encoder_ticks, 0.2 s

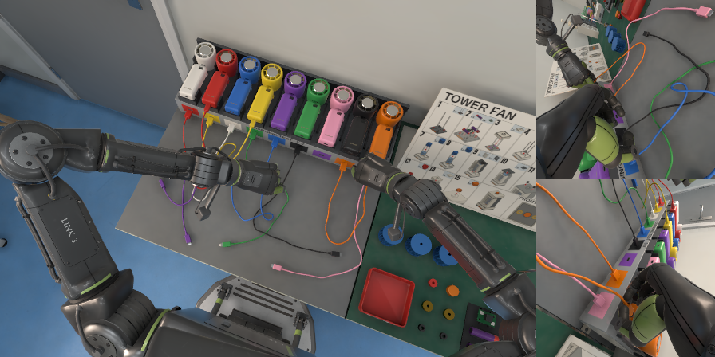R joints 97 49 -106 102 85 -35 -46, 561 -150 92, 59 -12 -80, 3 99 -12, 3, tips 18 33 107, 18 57 108, 7 45 63, -10 42 56, -22 42 51. L joints 131 40 -145 125 72 -9 -5, 440 99 104, 48 0 -88, 1 100 0, 15, tips 17 -26 107, 17 -68 108, 7 -43 74, -10 -40 66, -21 -39 60. Torso joints 344. Base. Camera 176 1 951, 30 10 -95, 35 -94 1
3155,2603,847,3206,3018,1648,1520,3,18,33,107,18,57,108,7,45,63,-10,42,56,-22,42,51,3538,2498,399,3466,2865,1942,1993,15,17,-26,107,17,-68,108,7,-43,74,-10,-40,66,-21,-39,60,344,0,0,2048

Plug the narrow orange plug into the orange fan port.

3154,2600,848,3201,3018,1644,1516,1,18,43,101,20,47,103,7,44,63,-10,42,56,-21,41,52,3538,2498,399,3466,2865,1942,1993,15,17,-25,106,17,-68,108,7,-43,74,-10,-40,66,-21,-39,59,344,0,0,2048
